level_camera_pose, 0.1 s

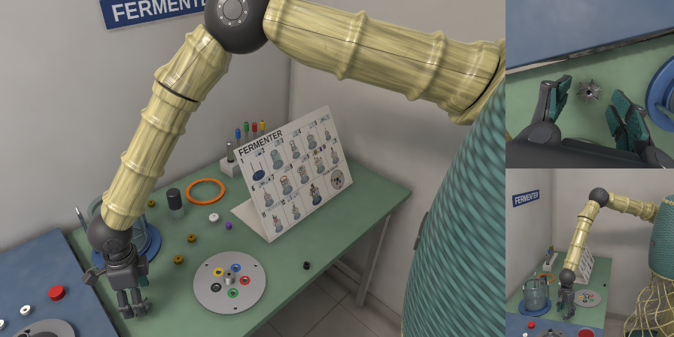R -300 733 475, 0 100 0, -19 0 98, 70. Base. Camera 784, -1 59 80, 100 2 0
R425683369500600500481500598070 B500500500

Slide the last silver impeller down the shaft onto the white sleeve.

R426685369500600500479500598066
